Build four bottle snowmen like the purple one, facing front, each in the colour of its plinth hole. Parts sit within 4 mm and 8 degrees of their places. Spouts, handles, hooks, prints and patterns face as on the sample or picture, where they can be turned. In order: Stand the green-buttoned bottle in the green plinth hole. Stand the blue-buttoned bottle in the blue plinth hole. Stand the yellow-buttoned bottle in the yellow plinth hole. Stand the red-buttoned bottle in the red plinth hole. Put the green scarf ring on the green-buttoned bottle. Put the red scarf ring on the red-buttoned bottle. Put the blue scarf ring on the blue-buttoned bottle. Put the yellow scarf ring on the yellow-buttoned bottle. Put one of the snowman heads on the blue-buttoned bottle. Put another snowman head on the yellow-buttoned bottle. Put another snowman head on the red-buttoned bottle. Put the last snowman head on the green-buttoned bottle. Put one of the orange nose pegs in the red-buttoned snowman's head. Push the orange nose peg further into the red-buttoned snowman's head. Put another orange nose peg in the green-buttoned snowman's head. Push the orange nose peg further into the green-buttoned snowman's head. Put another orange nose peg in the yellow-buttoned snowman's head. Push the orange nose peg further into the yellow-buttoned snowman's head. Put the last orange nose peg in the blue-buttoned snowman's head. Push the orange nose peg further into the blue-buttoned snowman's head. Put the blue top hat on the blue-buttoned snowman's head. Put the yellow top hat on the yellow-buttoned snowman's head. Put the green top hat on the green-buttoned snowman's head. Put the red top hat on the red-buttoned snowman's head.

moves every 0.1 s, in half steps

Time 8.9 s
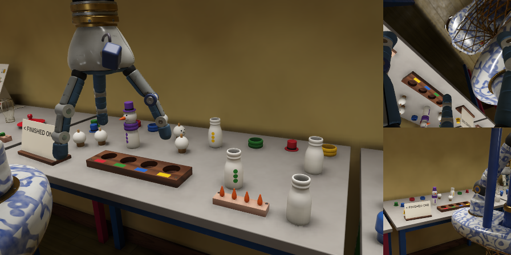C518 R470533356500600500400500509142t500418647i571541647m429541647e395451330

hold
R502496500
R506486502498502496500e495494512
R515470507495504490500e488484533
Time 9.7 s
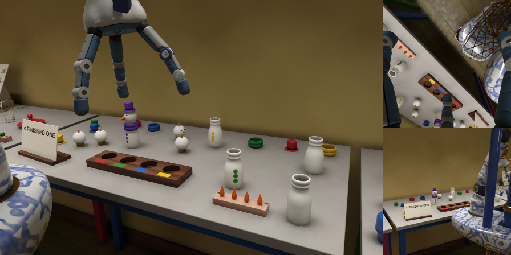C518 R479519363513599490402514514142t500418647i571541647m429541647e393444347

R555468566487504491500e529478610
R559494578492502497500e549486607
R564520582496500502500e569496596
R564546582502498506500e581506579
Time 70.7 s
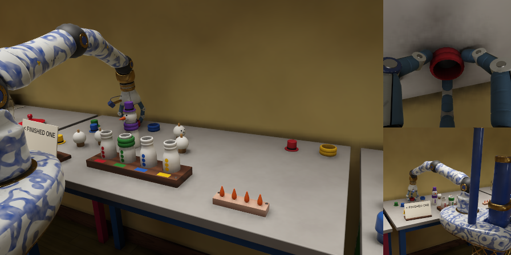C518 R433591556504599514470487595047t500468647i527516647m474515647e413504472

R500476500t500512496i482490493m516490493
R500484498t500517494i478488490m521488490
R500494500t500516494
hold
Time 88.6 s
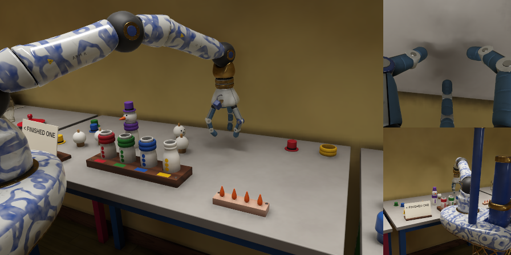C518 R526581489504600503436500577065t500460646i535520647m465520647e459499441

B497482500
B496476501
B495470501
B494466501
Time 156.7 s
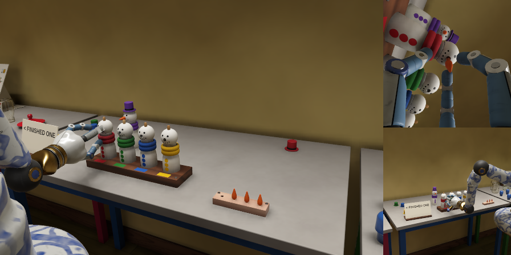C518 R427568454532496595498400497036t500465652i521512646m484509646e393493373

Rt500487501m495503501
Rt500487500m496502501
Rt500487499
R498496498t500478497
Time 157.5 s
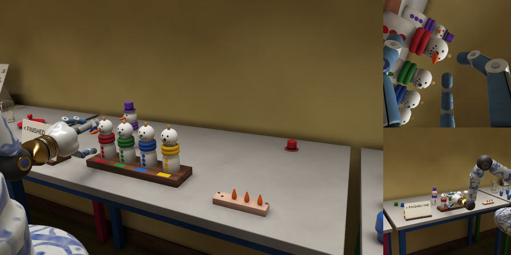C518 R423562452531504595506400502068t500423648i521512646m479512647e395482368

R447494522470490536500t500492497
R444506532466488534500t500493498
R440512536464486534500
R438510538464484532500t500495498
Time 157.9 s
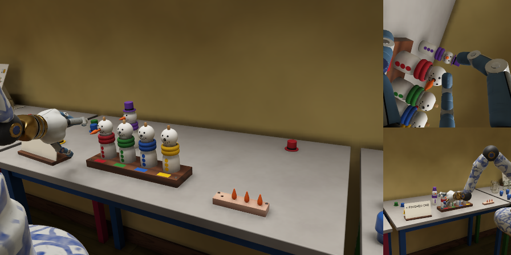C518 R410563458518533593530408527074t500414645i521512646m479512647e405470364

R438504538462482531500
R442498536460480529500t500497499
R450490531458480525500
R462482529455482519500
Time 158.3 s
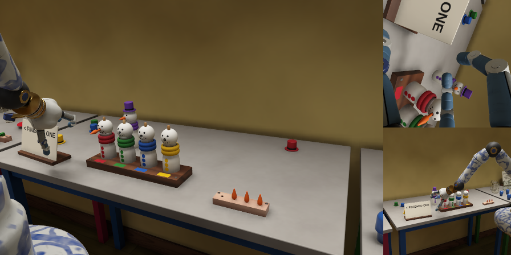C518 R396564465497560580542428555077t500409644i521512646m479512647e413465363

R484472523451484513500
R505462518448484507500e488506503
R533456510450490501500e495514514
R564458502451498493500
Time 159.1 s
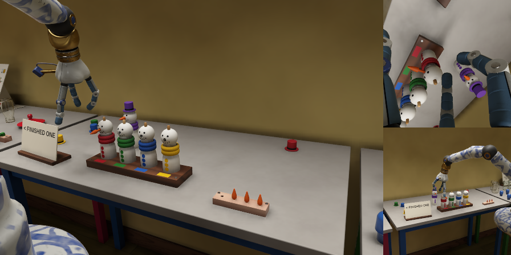C518 R417550466496597525540478589077t500410644i521512646m479512647e416472371

R586524502475514486500
R565546510483510489500
R541550511489506493500
R519540509
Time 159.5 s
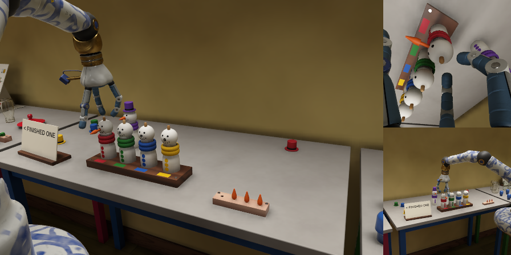C518 R432558467505599511545488588077t500410644i521512646m479512647e420482381

R504522504
hold
R500502500
hold
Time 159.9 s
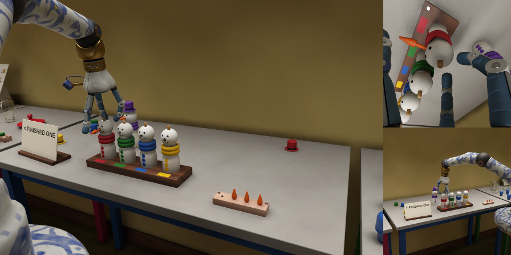C518 R432561468506599511545488588077t500410644i521512646m479512647e420483381

R500502500
R498514498
R496526496
R494526498
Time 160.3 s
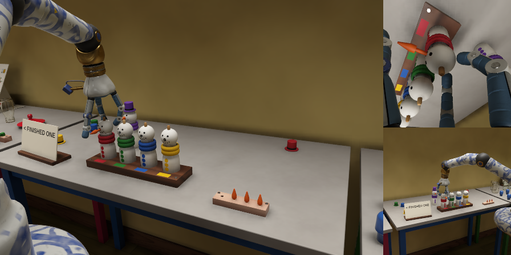C518 R432565467506599511545488588077t500410644i521512646m479512647e420484382

R496518498
R498510498
hold
hold
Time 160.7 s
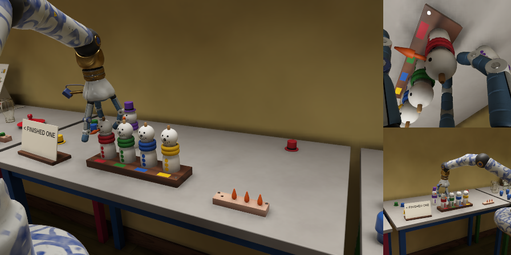C518 R431567467506599511545488588077t500410644i521512646m479512647e419485382

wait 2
Rt500503500
hold
Rt500506501
Rt500510502
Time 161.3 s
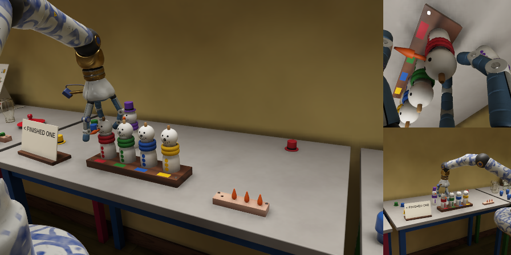C518 R431567467506599511545488588073t500415645i521512646m479512647e419485382

Rt500512502
Rt500512502
Rt500513501
Rt500513500
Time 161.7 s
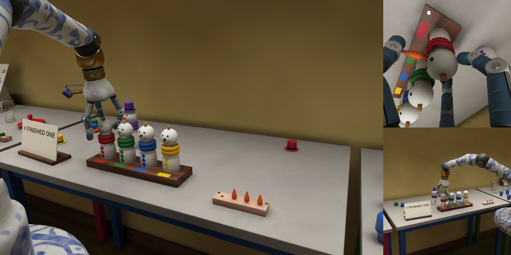C518 R431567467506599511545488588063t500431647i521513646m479512647e419485382

Rt500513499
Ri501499501
Rt500501500i501498501m500499499
Rt500494501
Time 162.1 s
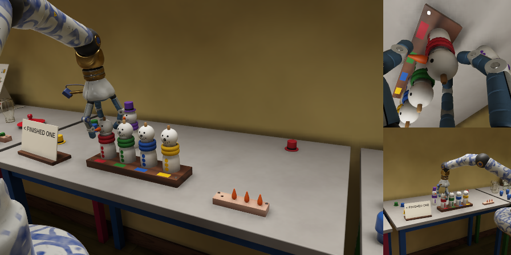C518 R431567467506599511545488588059t500438646i522512647m479513647e419485382

Rt500491500i499500500m500498499
Rt500494499i499501499
Rt500501499m500500501
Rt500504500
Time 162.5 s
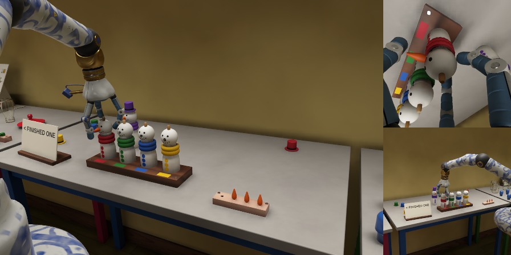C518 R431567467506599511545488588061t500433646i521512646m478512647e419485382

Rt500506500
Rt500506501
Rt500505501
Rt500505500
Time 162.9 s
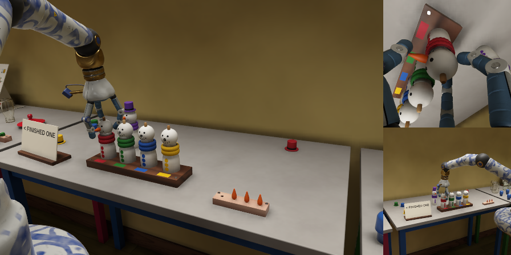C518 R431567467506599511545488588058t500439646i521513646m478512647e419485382

Rt500506500m500500499
hold
Rt500503501i500499500m501500498
Rt500500501i500498500m501499498
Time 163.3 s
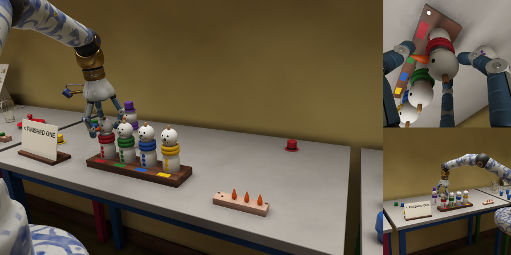C518 R431567467506599511545488588057t500442647i522513647m478514646e419485382

Rt500497501i500497500m502497499
Rt500491500i509504501m491504500
Rt500495501i508505500
Rt500495501i508506500m491506501
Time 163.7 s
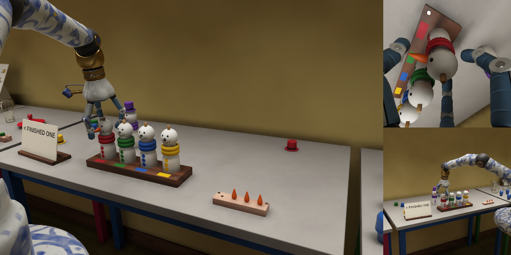C518 R431567467506599511545488588071t500435648i528516647m472516646e419485382

Rt500495500i508506499m490506500
Rt500494500i507504500m493504501
Rt500494500
Rt500495500i502501500
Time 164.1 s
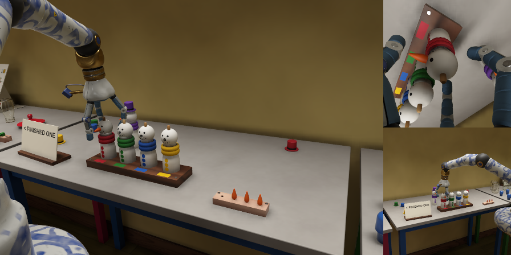C518 R431567467506599511545488588087t500427648i535521647m464521647e419485382

Rt500494500
Rt500494499
Rt500493499
Rt500495499
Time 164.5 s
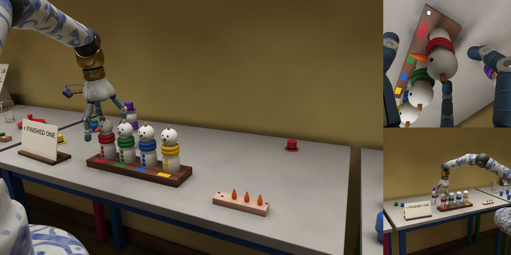C518 R431567467506599511545488588093t500419647i536521647m464521647e419485382

hold
Rt500499499
hold
R498496496
R495490492
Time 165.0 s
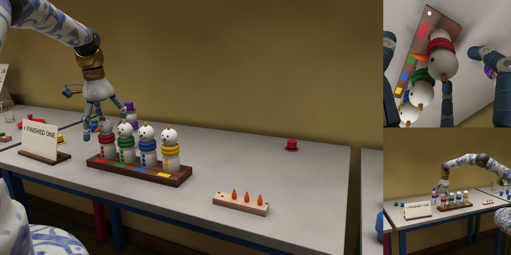C518 R431566467506599511545488588095t500417646i536521647m464521647e419484382

R497474492
R500464496
R500474498
hold
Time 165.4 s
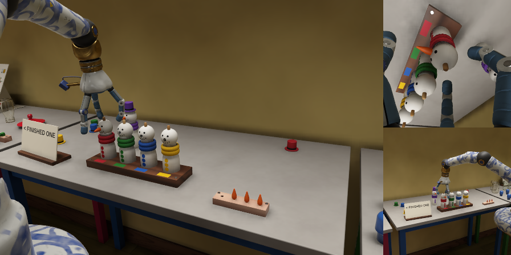C518 R430561466506599511545488588095t500417646i536521647m464521647e419481380

hold
hold
R508476495t500518501i495497500m505497500
R519454487t500523501i490494500m510494500
R548454465t500522500i489494500m511494500e510458473
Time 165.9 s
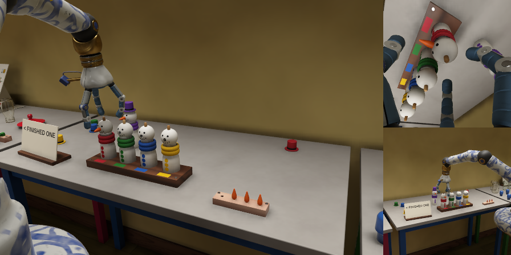C518 R432556465506599511545488588078t500433647i532518647m468518647e420478378

R574468445498498502500t500517500i489494500m511494500e520446465
R592482436496498502500t500515500i490494500m511494500
R596494433496498500500t500512500i495497500m505497500
R596504431496496500500t500512500i495497500m505497500
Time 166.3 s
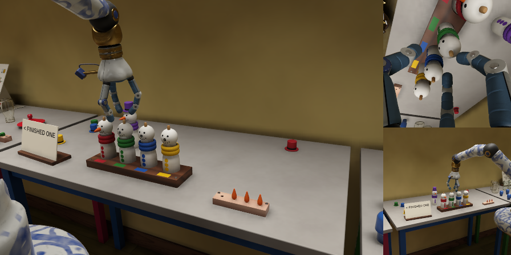C518 R451551452504599510544489589046t500453647i520512647m480512647e426467370

R596508431494496500500t500512500
R596510433494496500500t500513500
R596512433494496500500t500513500
R596514431494496500500t500513500
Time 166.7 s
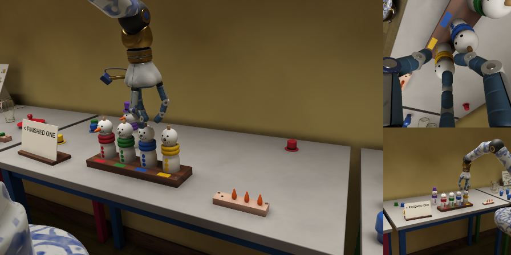C518 R472554436503600507541492591031t500469647i517510647m483510647e435461365

R594516434494496502500t500502499i498499499m502499499
R592518434494496502500t500504498i493496497m507496497e540496495
R594522434494494500500t500505500i501500500m499500500e538500499
R592526434496494500500t500506499i497498498m503498498e544504501
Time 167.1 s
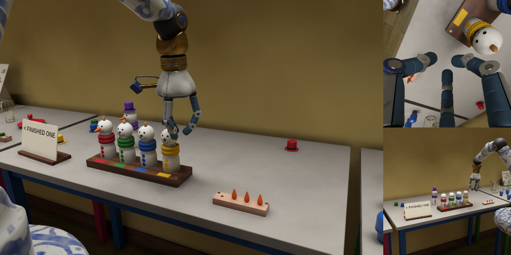C518 R492558421501600503537496593021t500476646i514508645m486508646e445459363

R592530436496496502500t500508497i493496496m508495496
R590538436496498500500t500499500i502501501m498501501
R584546440496498500500t500499501i505503502m494503502
R571554449496496500500t500498502m493504503
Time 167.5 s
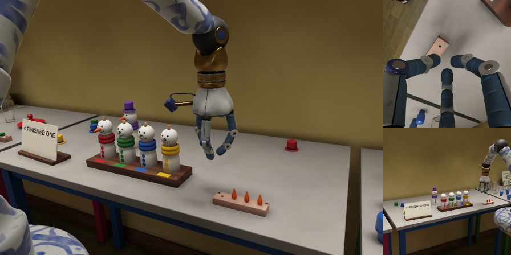C518 R512566407500600501535499594019t500480646i514508645m486508645e456462364

R556560462
R532554476
R513542489
R504522496
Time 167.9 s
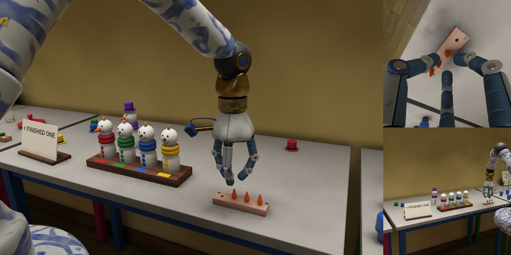C518 R520578401500600500534500594024t500479646i517510646m483510647e464467367

R502508498
R500500500
hold
hold
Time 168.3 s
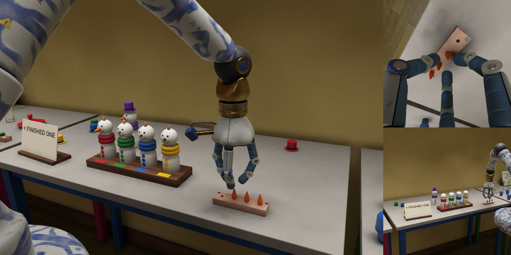C518 R520579401500600500534500594024t500480646i517510646m483510647e464468368

hold
R500522500
R500544502
R502546502
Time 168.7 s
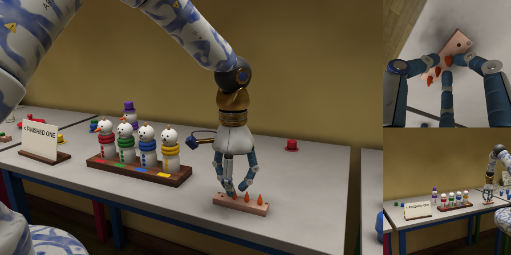C518 R520585402500600500534500594024t500480646i517510646m483510647e466470369

R500534500500500500500
R498518500
R500506500
hold
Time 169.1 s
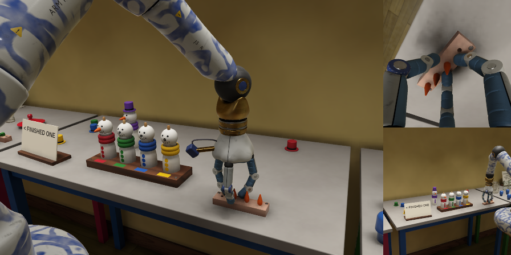C518 R520589402500600500534500594024t500480646i517510646m483510647e467473371

hold
R500498498t500502500i499499500m503499500
Rt500505500i497498500m505497500
hold
R500500498t500505500i496498500m505497499
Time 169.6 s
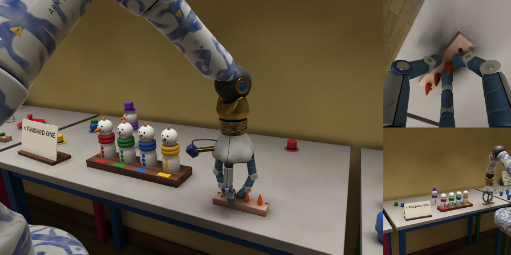C518 R520589401500600500534500594017t500484646i515508646m487508647e467472371

Rt500505500i496498500m505497499
Rt500505500m504497500
Rt500505500i496498500m499500500
R500498500t500505500i501500500
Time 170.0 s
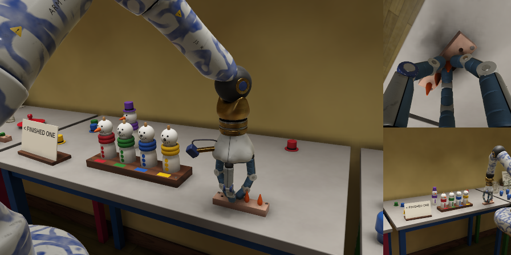C518 R520589401500600500534500594009t500489647i512507647m489506647e467472371

R500490500t500501499i499499499m503498498
R500480500t500504497i492496496m511494495
R500474500t500507495i486492492m515492492
R500474500t500508496i487493493m512494494
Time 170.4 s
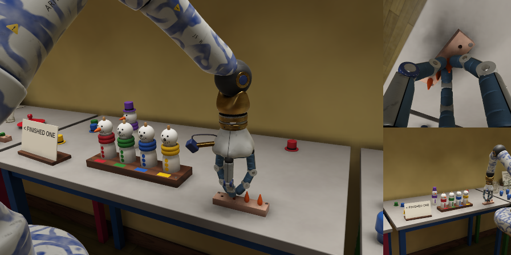C518 R520585401500600500534500594006t500491646i512506646m490505646e466470369

R500478500m512495494e490492497
R500482500e490494499
R500488500i487494493m513494493
R500496500
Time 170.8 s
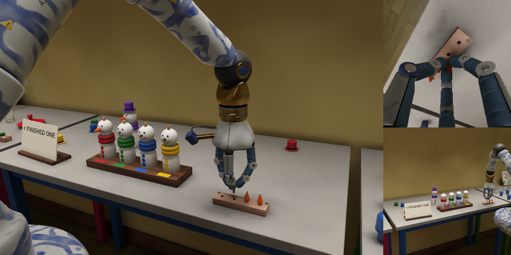C518 R520581401500600500534500594006t500491646i511505646m490505646e464469369

Rt500508496m514494493
Ri486494493
R498496498i485493492m514494492
R487480491502500500500m515494492
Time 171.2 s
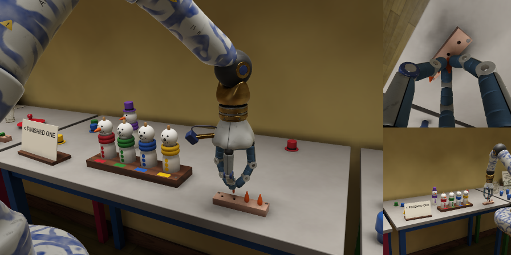C518 R520581401500600500534500594006t500491646i511505646m490505647e464469368

R473464488506500496500t500509495i485493491
R446468506513502489500m516494491
R422486529519506485500i484493491
R413504548523506480500
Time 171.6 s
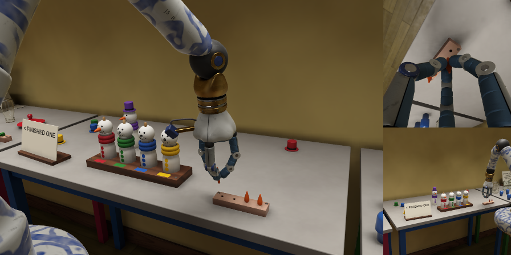C518 R509575403507599509535489593005t500492645i511505646m490505647e455460362

R414518558525506478500i484493490m517493490
R416524562529508478500t500510495i483492490
R416524560531508478500
R417518554532508476500m518493490
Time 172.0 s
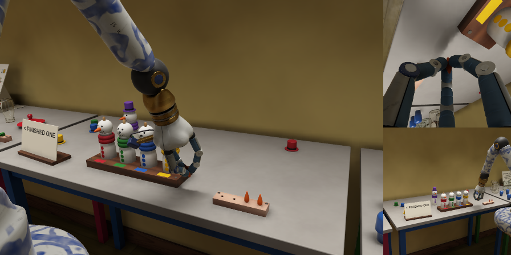C518 R491580417525593528537464586005t500492646i511505646m490505646e442458361

R415514548536508475500
R416508538538506475500e467508510
R420500529540506473500e461514515
R421488521542504473500e451522517
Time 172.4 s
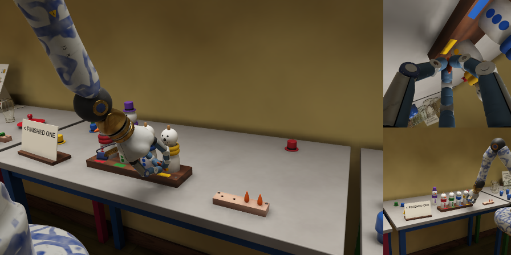C518 R473581426544575549531436570005t500492646i511505646m490505647e432460364

R423480515544500475500e441526518
R424472509547496477500
R428468505547494479500
R428464501545492481500
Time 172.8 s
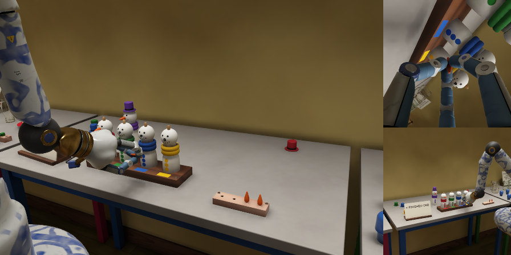C518 R457575428554547570517412545005t500492646i511505646m490505647e419466367

R430462501545490481500
R430464505547486483500
R433470513545484485500
R450484533539486489500
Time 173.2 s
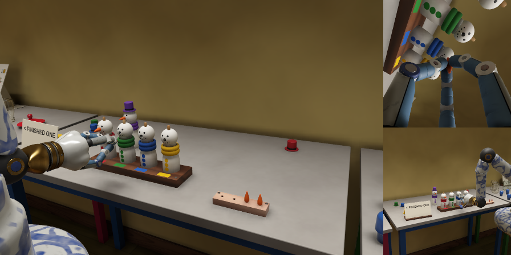C518 R442566430550514585503401515005t500492646i511505646m490505647e405476370

R473500550530488494500
R495512550518492497500
R509514540
R509508521
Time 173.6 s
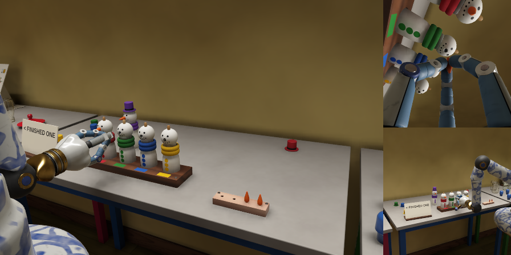C518 R439567439546500589500400500005t500492646i511505646m490505647e401487375

hold
hold
R504502506502498500500t501509495i482493489m518494489
R509506511504498498500
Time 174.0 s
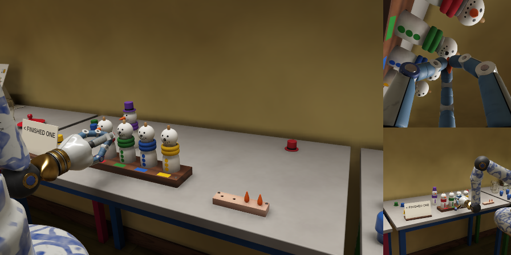C518 R440568441545499589500400499005t500492646i511505646m490505647e402488376

R511504513504498498500
R511502513t501509495i483493490
R509502511
R505500510498500500500
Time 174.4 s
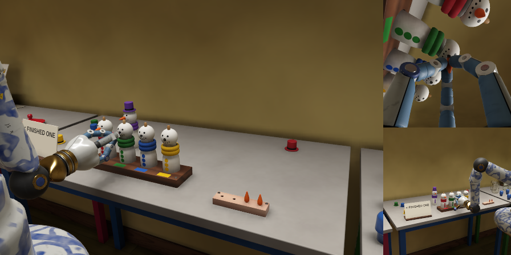C518 R442569443544497590499400498005t500492646i511506646m490505646e403490378

R505498510496500502500t501509495
R505498510496500502500t501509495
R505500508496500502500t501509495
R505498508t501509496
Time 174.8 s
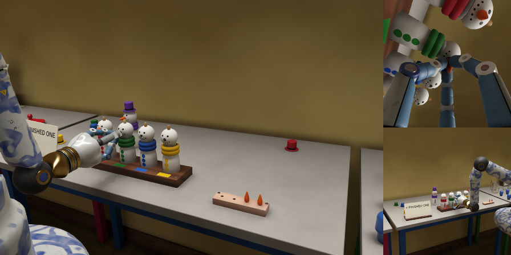C518 R443568446544500590500400500005t500492645i511506646m490505646e404489378

R504498504498500500500t501508496
R502500502t501508495
Rt501509495
Rt501508495
Rt500495499i502501499m499501499
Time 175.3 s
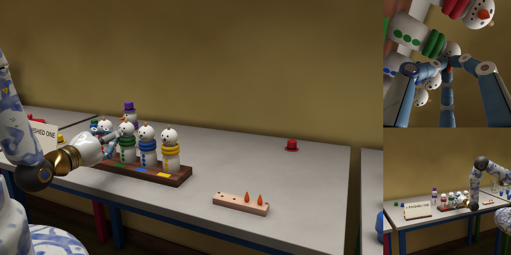C518 R443568446544501590500400501005t500492645i511506646m490505646e405488378

Ri503502500m496502500
Rt500489504i503502500
R500500500t500488504i503503500m497502500
Rt500488504i503502500m497502500
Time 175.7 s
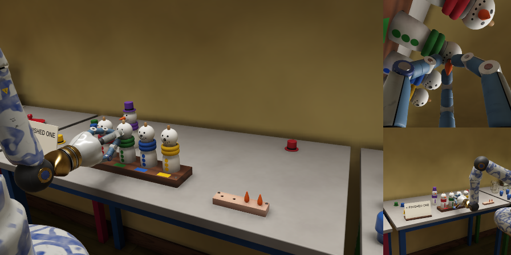C518 R443568446544501590500400501018t500481648i515508646m487507646e405488378

Rt500488503i504503500m497502500
Rt500488503i505503501m496503500
Rt500488502i505503501m496503500
Rt500487501m495503500
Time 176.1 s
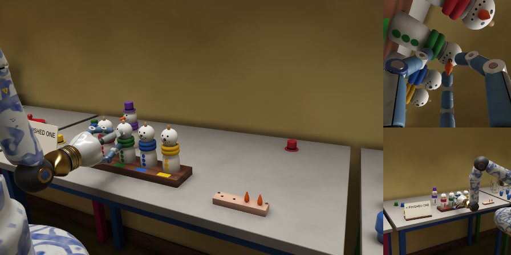C518 R443568446544501590500400501035t500466652i520511646m483510646e405488378

Rt500487501m496502501
Rt500487500
Rt500487500
Rt500487499
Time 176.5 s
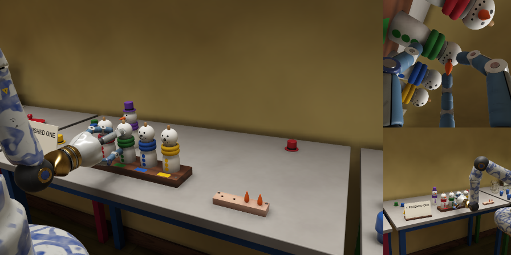C518 R443568446544501590500400501050t500449652i521512647m479512647e405488378

R500496500500500502500t500478496
R498476498496500504500t500479496
R494456498493498511500t500485497
R486458503484494523500t500491498
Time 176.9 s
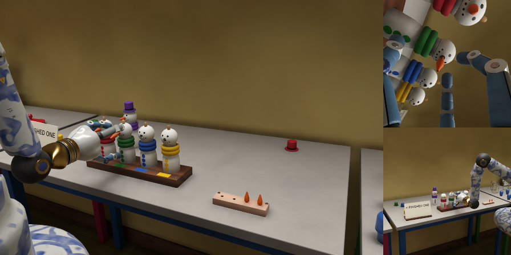C518 R443564446544505590504400504066t500425648i521512647m479512647e407481374

R479474509474490536500t500492498
R470490508469488540500t500493498
R462502505465486540500t500493498
R456508499463484539500t500494498
